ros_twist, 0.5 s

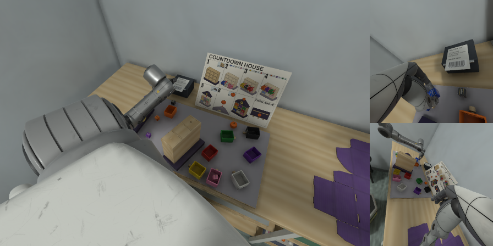R 570 -190 331, 0 0 -100, 26 96 0, 104, tips 9 -10 133, 25 112 135, 6 113 135, -11 113 131. L 445 701 94, 1 -1 -100, -44 -90 1, 8, tips 16 -33 134, 17 -67 135, 7 -49 68, -11 -47 60. Base. Head 51 53. Camera 101 59 762, 38 47 -80, 78 -63 0

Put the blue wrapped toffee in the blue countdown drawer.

right_twist: {linear: {x: 0.000, y: 0.000, z: 0.000}, angular: {x: 0.00, y: 0.00, z: 0.00}}
right_gripper: {position: 0.104}
right_thumb: {thumb_x: 0.000, thumb_y: 0.000, thumb_z: 0.000}
right_index: {index_x: 0.000, index_y: 0.000, index_z: 0.000}
right_middle: {middle_x: 0.000, middle_y: 0.000, middle_z: 0.000}
right_ring: {ring_x: 0.000, ring_y: 0.000, ring_z: 0.000}
left_twist: {linear: {x: -0.068, y: 0.114, z: 0.000}, angular: {x: 0.00, y: 0.00, z: 0.93}}
left_gripper: {position: 0.000}
left_thumb: {thumb_x: 0.000, thumb_y: 0.000, thumb_z: 0.000}
left_index: {index_x: 0.000, index_y: 0.000, index_z: 0.000}
left_middle: {middle_x: 0.000, middle_y: 0.000, middle_z: 0.000}
left_ring: {ring_x: 0.000, ring_y: 0.000, ring_z: 0.000}
cmd_vel: {linear: {x: 0.000, y: 0.000}, angular: {z: 0.000}}
head: {pan: 0.00, tilt: 0.00}
